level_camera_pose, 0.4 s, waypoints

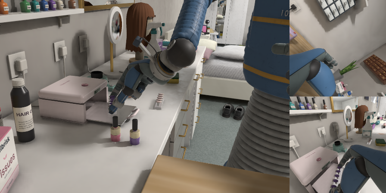R -99 353 883, -62 78 -5, -9 -1 100, 58, tips 26 19 198, 27 134 200, 11 72 101, -19 69 91. L 318 119 578, -97 -1 25, 25 1 97, 154, tips 26 17 196, 37 -167 199, 7 -168 200, -22 -169 194. Camera 1169, 1 35 93, 100 -2 0
R475588471438578495491499600058t500500500i500500500m500500500r500500500 L579530395403499525525501597154t500500500i500500500m500500500r500500500

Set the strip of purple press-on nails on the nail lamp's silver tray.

R473591471436577493489500599043t500508499i501492500 L580530395403499525525502597154
